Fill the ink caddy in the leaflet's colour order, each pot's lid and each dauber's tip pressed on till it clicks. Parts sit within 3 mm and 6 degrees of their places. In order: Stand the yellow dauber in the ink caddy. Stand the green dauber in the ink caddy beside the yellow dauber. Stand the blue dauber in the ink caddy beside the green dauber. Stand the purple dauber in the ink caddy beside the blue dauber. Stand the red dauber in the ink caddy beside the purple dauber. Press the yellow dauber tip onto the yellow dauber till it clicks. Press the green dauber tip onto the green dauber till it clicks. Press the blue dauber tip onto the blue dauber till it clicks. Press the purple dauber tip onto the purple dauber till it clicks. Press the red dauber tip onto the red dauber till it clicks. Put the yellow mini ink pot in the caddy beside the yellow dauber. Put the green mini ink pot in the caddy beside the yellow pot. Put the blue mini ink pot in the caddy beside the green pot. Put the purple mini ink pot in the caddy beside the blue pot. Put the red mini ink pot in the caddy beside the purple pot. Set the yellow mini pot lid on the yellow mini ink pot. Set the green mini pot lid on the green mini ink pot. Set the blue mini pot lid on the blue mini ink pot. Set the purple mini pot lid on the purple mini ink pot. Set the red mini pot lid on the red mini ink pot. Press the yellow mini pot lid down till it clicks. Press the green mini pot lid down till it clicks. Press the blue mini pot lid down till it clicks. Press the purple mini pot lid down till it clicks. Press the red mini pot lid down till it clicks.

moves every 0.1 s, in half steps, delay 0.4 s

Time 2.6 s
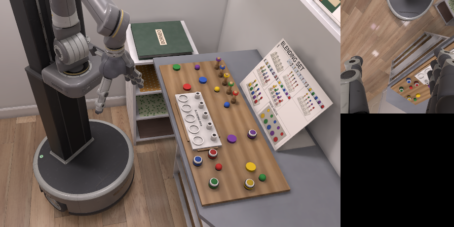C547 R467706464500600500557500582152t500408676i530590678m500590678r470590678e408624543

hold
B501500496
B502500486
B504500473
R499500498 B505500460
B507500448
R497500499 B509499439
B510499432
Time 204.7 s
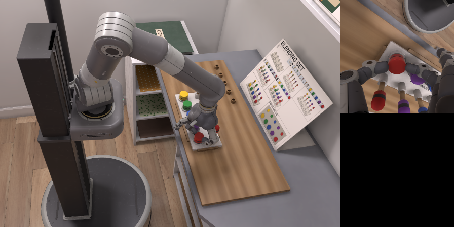C547 R546764468498600502431497572033t500470658i530595676m500527660r470594676e471635448

R500460500t500498500i500512494m500502500r500513494
R498468501i500519490r500517491
Ri500523486m500501500r500520488
Ri500517487m500501500r500516489
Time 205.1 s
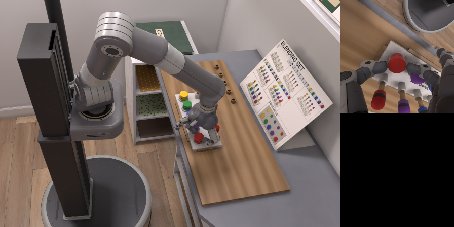C547 R546764468498600502431497572040t500467658i530595676m500530660r470594676e471635448

Ri500510491r500514490
R500498500t500502500i500508493m500496500r500511492
R501486502t500503500m500495500
R499472509t500504500m500495500
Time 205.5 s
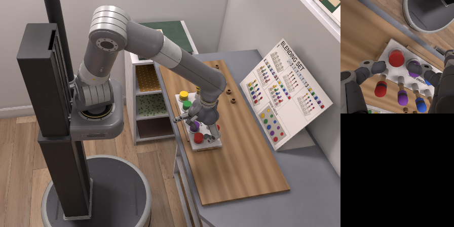C547 R546758468498600502431497572043t500465658i530612667m500532660r470609669e467633450

R492460529t500506500m500495500
R488456550m500495500
R481464572501498502500t500504500m500495500
R478474586t500504500m500495500
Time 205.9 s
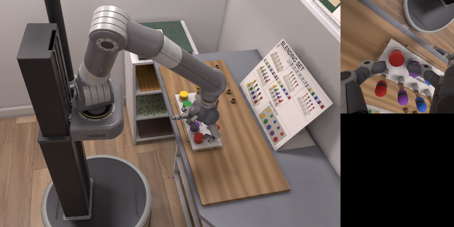C547 R546757468498600502431497572040t500466658i530621661m500530660r470623658e467633451

R477482593m500495500
R474490596t500504500m500495500
R476496596503498501500t500504500m500495500
R477502595t500504499m500495500
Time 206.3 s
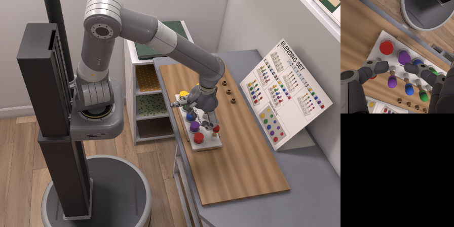C547 R543748479498600502430497572030t500471658i530623658m500524660r470623659e462629460

R476510596t500504499m500495500
R476520596501498502500t500504499m500495500e535508495
R480530590t500504500m500495500e555516480
R483540578503498501500t500504500m500495500e561518486
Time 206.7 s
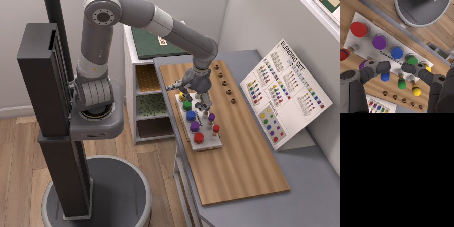C547 R538746500497600502430496571020t500475658i530624658m500518660r470623659e459626470

R487546555t500504500m500495500e555518493
R492544529t500505500m500495500
R497530510t500505500
R500514500t500505500m500498500
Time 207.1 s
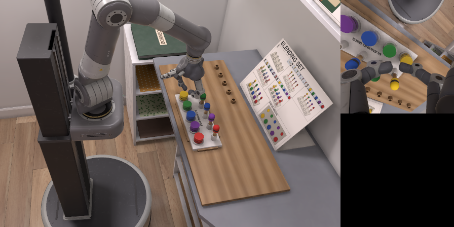C547 R533750520496600502429496571011t500479658i530624658m500513660r470623659e467628470

R499512498t500505500
R499520498t500505500
R500522500t500505500
R500518500t500501499i500501499m500497499r500501499
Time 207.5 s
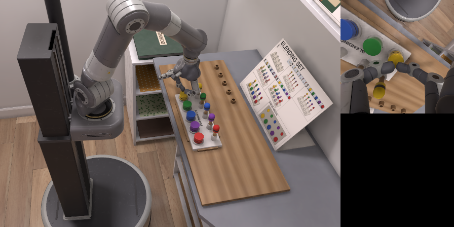C547 R531759528496600503429495570001t500483658i530624658m500507660r470623659e477631470

R498524501t500506496i500498501m500487492r500499501
R499528503t500513492i500495504m500476484r500496503
R498528501t500518489i500493506m500470478r500493506
R498524501t500517492i500493505m500472481r500491507
